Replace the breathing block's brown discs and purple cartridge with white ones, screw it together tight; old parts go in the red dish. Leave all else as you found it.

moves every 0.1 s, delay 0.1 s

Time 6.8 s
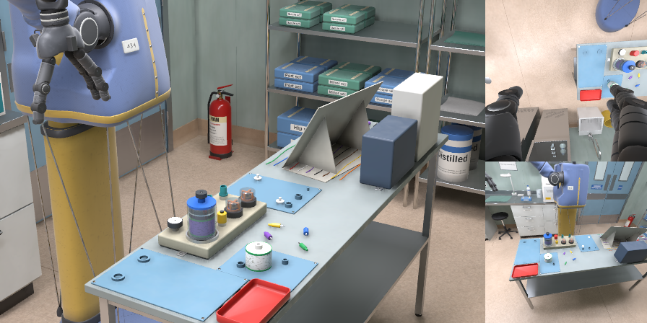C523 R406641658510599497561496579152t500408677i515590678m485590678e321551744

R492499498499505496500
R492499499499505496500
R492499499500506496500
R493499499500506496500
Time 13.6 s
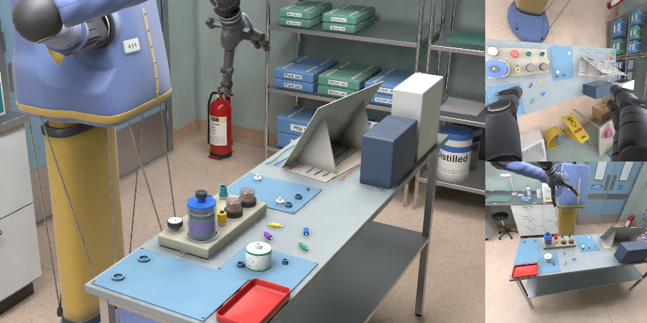C523 R503650770519586548553450568152t500408677i515590678m485590678e381601706

R502503513493498503500e512475510
R501504512493499503500e512475511
R501504510493499503500e511476511
R500503509493499503500e511477511
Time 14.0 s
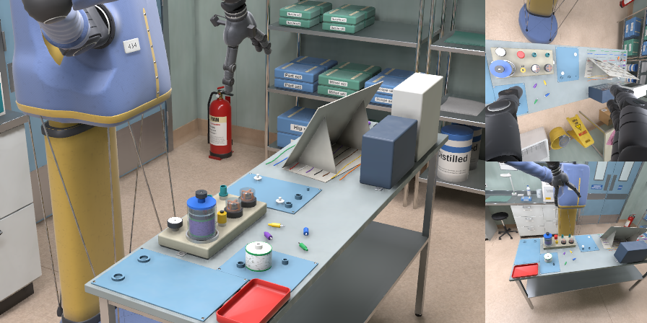C523 R504652774514590540554459574152t500408677i515590678m485590678e386590710

R500504507493499503500e510477512
R499503506493499503500e508477512
R499502505493499502500e507478512
R498502504493499502500e506479512
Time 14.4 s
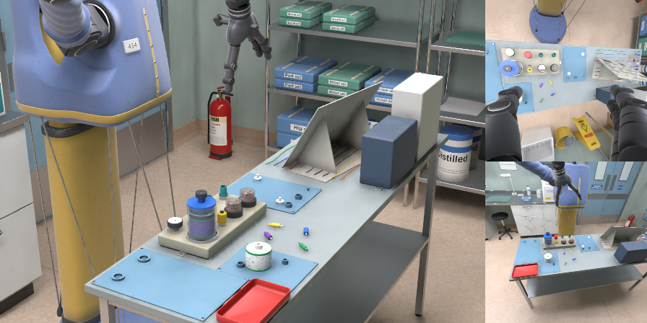C523 R504654777509594532554469578152t500408677i515590678m485590678e391580716

R498502503494500502500e505480512
R497501502494500502500e504481512
R497500501494500502500e504481512
R497500500494500502500e504482511
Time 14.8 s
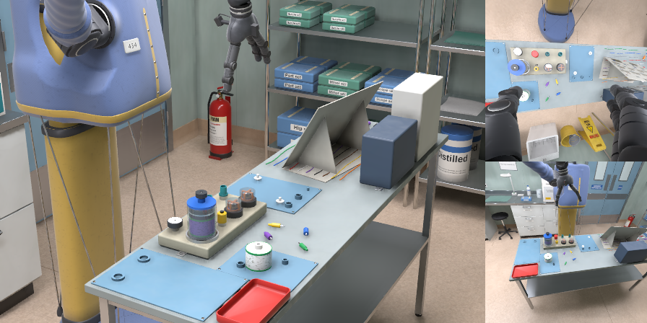C523 R503656777506597523555477581152t500408677i515590678m485590678e393570721

R497500500494501502500e503483511
R496500499495501502500e502485511
R496500498495500501500e501486511
R496499498495500501500e501486510
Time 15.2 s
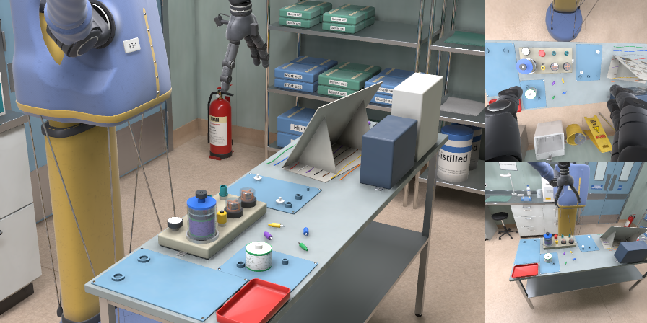C523 R502656776504599515556485582152t500408677i515590678m485590678e394563726

R496499499495501501500e502487510
R497499498496501501500e502488509
R497498498496501501500
R497498498496501501500e501490508
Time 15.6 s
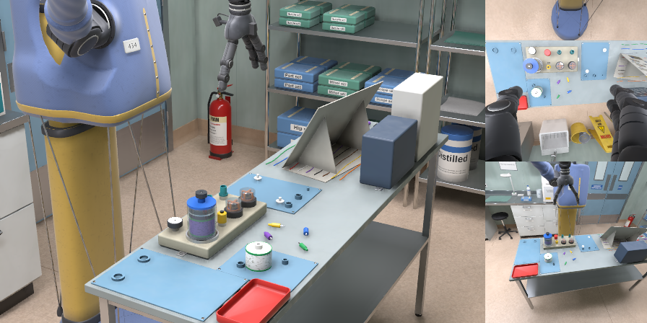C523 R500657774502600509557491582152t500408677i515590678m485590678e395556731

R496499499496500501500
R496498499497500501500e501492507
R497498499497500501500e500493506
R497498499e500494505
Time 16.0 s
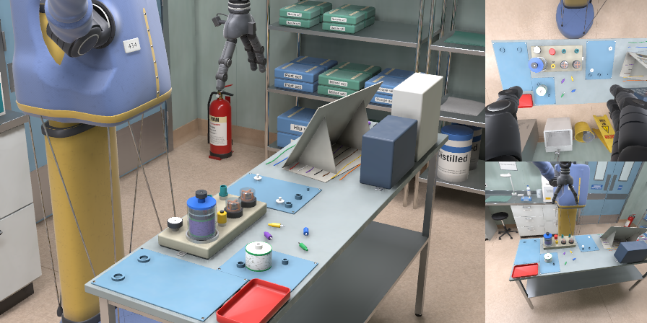C523 R499656772501600504557496582152t500408677i515590678m485590678e395552734

R498498499498501501500e500496504
R498497500498501500500e500496503
R498498500e500497503
R498498501499500500500e500498501
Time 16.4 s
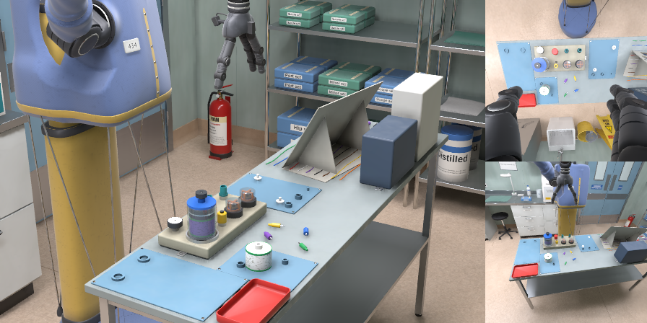C523 R498656771500600501558499581152t500408677i515590678m485590678e395549737

R499499501
R499499501499500500500
hold
hold
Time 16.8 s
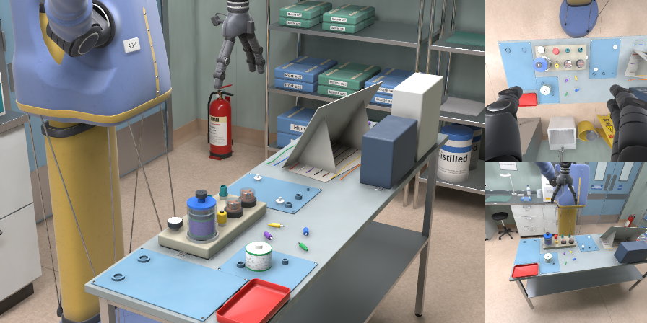C523 R498656771500600500558500581152t500408677i515590678m485590678e395548737

hold
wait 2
R500497504
R499497504
hold
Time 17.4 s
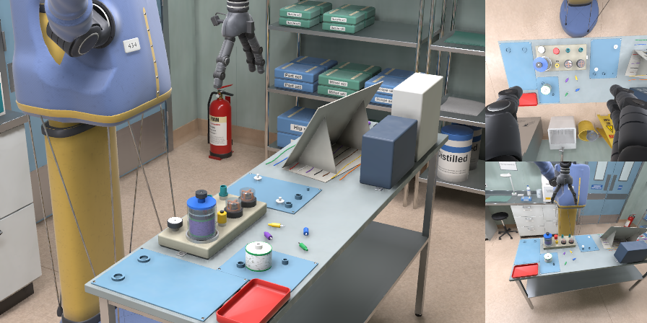C523 R498656771500600500558500581152t500408677i515590678m485590678e395548737

hold
hold
B500499500
B498493499
B495484498
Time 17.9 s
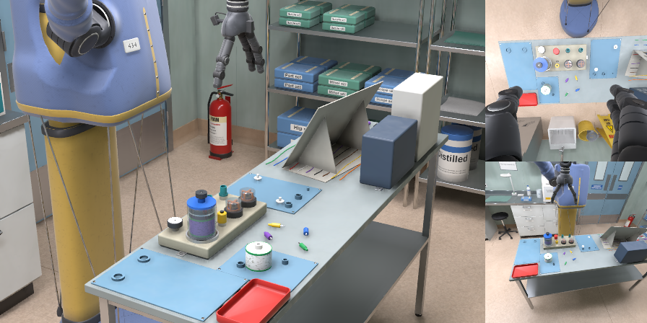C523 R498656771500600500558500581152t500408677i515590678m485590678e394548737

B491474497
B488466496
B487460495
B486456494
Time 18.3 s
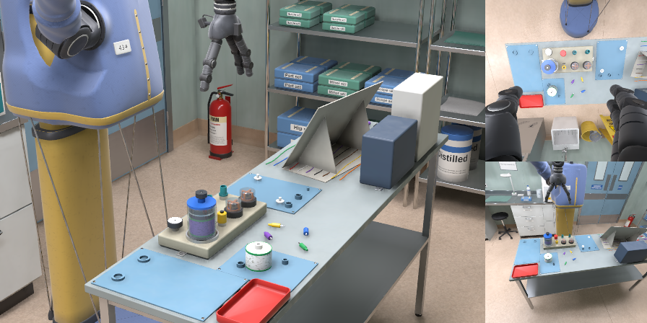C523 R487656761500600500559500581152t500408677i515590678m485590678e385548730

B485456494
B486458495
B488464495
B491471496
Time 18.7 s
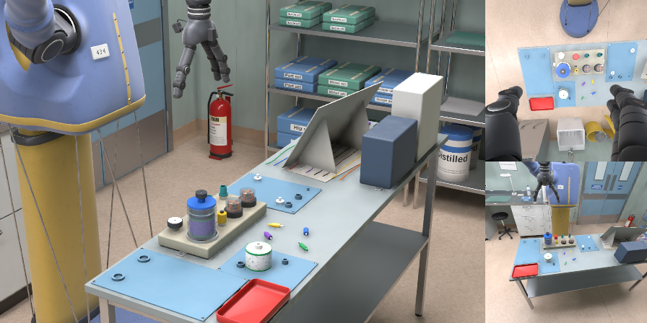C523 R472656746500600500560500580152t500408677i515590678m485590678e370548717

B494480497
hold
hold
hold
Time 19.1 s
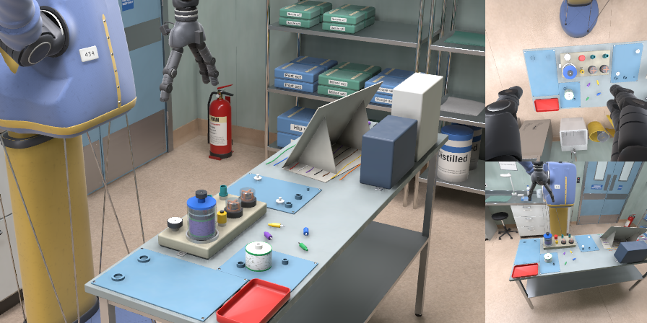C523 R466656741500600500561499579152t500408677i515590678m485590678e362548711

hold
hold
hold
hold
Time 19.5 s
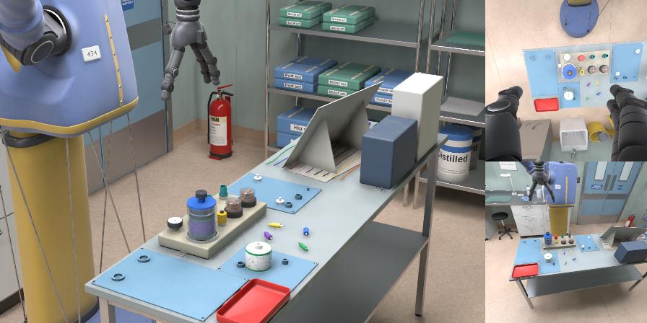C523 R466656741500600500561500579152t500408677i515590678m485590678e362548711

hold
hold
hold
hold
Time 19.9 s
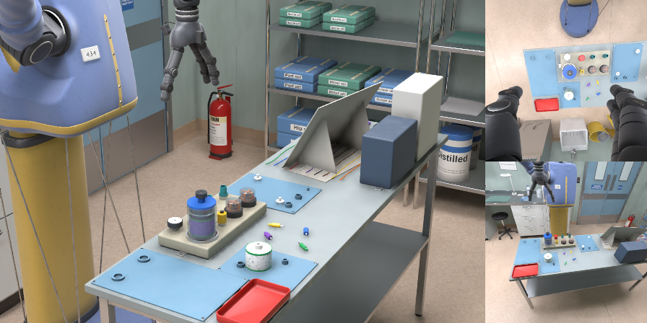C523 R466656741500600500561500579152t500408677i515590678m485590678e362548711

R500510502500505500500t500507500i500493500m500493500
R501522502500512500500t500512500i500488500m500488500
R503537503500519500500t500511500i500489500m500489500e514521485
R504547503500523500500t500509499i500490499m500490499e517525484
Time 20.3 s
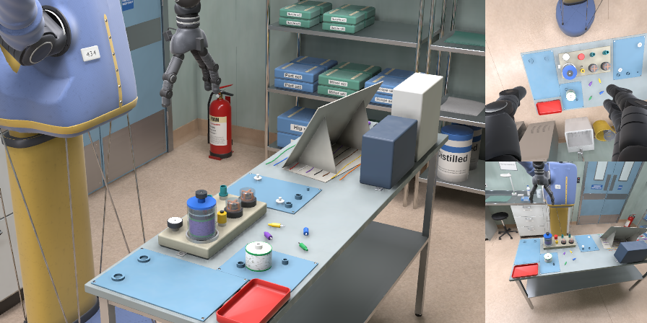C523 R467662741500600500569500572141t500417677i515581679m485581679e364551709

R504554504500526500500t500507500i500489500m500489500e520529483
R504555505500528500500t500506500i500489500m500489500e521532482
R504555505499529500500t500506500i500488500m500488500e522533482
R504556504499528500500t500507500i500489500m500489500e522534483
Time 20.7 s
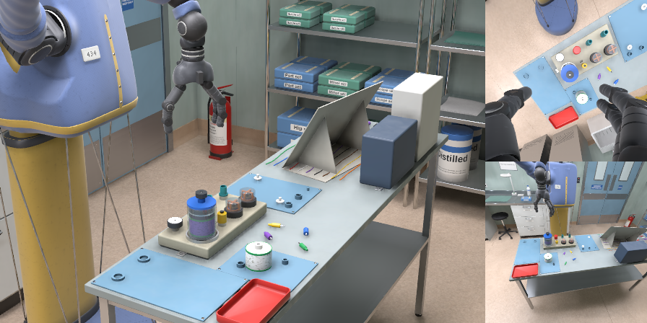C523 R469685742499600500591500541120t500426677i515569678m485569678e372561703

R504556504500528499500t500507500i500489500m500489500e522536485
R504556504500528499500t500508500i500488500m500488500e522536486
R504555504500528499500t500508500i500488500m500488500e521537487
R504552504500526499500t500509500i500488500m500488500e520539488
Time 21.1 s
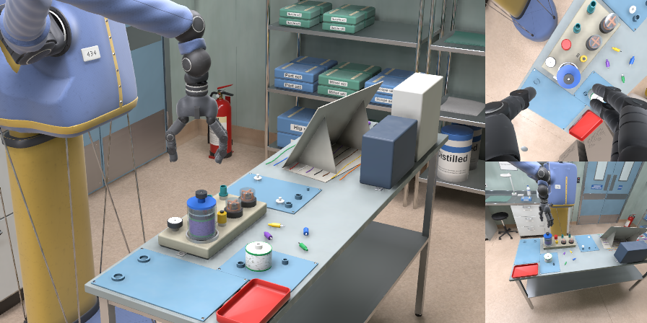C523 R471709743499600500600501501098t500434677i515555678m485555678e383575698

R503543503499521500500t500509500i500488500m500488500e513545483
R501531502499514500500t500509500i500488500m500488500e507549481
R500518502500507499500t500509500i500488500m500488500e499539484
R499507502t500509500i500489500m500489500e497525490
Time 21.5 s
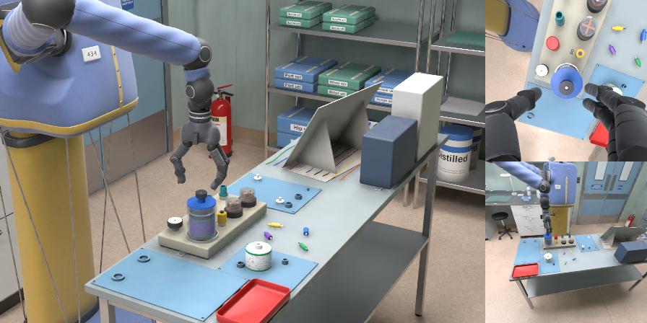C523 R472726743499600500597501475074t500445677i515541678m485541678e390592692

Rt500511500i500495500m500495500
R500498502t500512500i500496500m500496500
Rt500512500i500498500m500498500
Rt500503500
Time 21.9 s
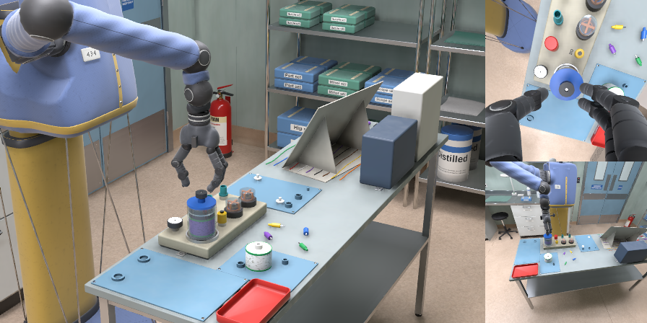C523 R472727744500600500597500474053t500458677i515533678m485533678e389597690

Rt500508498i500492498m500492498
Rt500504500i500499500m500499500
R499498501t500508498i500495499m500495499
R499498501t500516496i500491497m500491497
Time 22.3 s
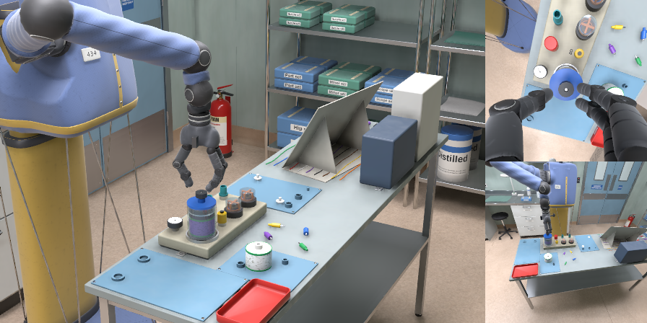C523 R472727743500600500597500474041t500465676i515529678m485529678e389597690

Rt500501500i500503500m500503500
Ri500505501m500505501
hold
hold
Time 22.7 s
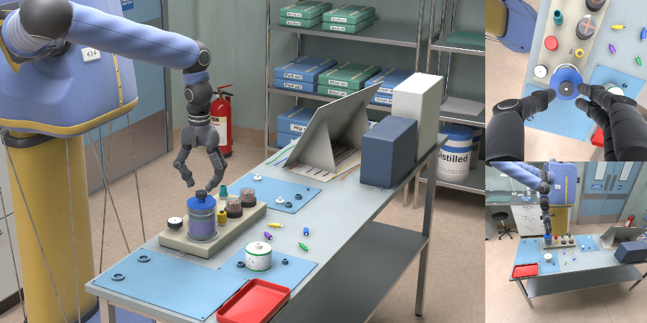C523 R472727743500600500597500474038t500469676i515530677m485530677e389597690

R499506502
R498513504
R498516504
R499513502
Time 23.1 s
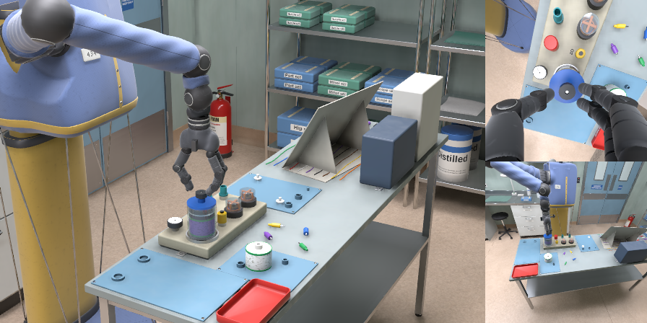C523 R472731744500600500597500474041t500467676i515531678m485531678e390599689

R499507501
R499502502
hold
hold
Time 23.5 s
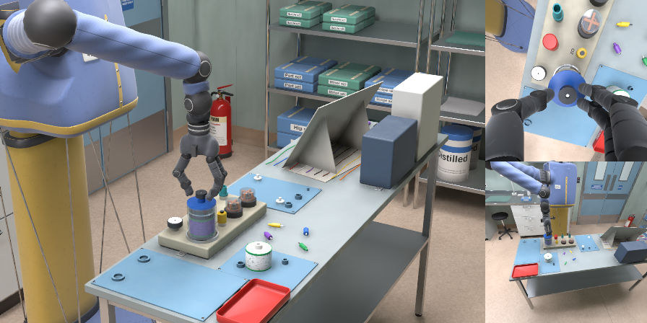C523 R472734744500600500597500474041t500467676i515531678m485531678e391602689

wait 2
Rt500504500i500495500m500495500
hold
Rt500504500
Rt500504500i500495500m500495500
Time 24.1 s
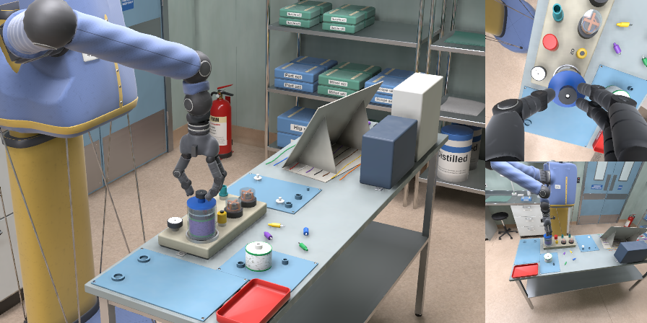C523 R472734744500600500597500474036t500470676i515528678m485528678e391602689

Rt500504500i500495500m500495500
Rt500504500
Rt500504500i500500501m500501500
Rt500499500i500499500m500499500
